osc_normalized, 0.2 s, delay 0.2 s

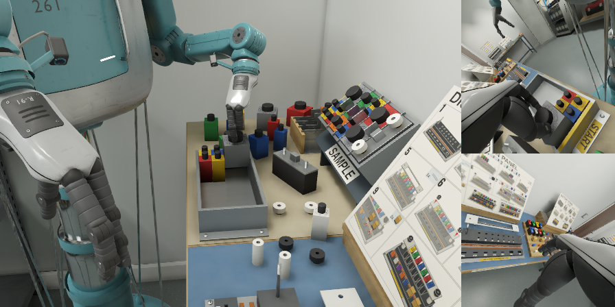R 507 -253 272, 0 0 -100, 100 0 0, 96, tips 15 -12 123, 21 106 124, 4 106 125. L 271 273 120, -1 0 -100, -54 84 1, 17, tips 15 -24 124, 16 -68 125, 7 -45 63. Base. Camera 814 -390 512, -57 68 -46, 77 64 -1

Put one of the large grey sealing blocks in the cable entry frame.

[0.000, 0.000, 0.000, 0.000, 0.000, 0.000, -1.00, 0.000, 0.000, 0.000, 0.000, 0.000, 0.000, 0.000, 0.000, 0.000, -0.004, 0.002, -0.078, 0.007, 0.003, 0.000, 0.95, 0.000, 0.000, 0.000, 0.000, 0.000, 0.000, 0.000, 0.000, 0.000, 0.000, 0.000, 0.000]
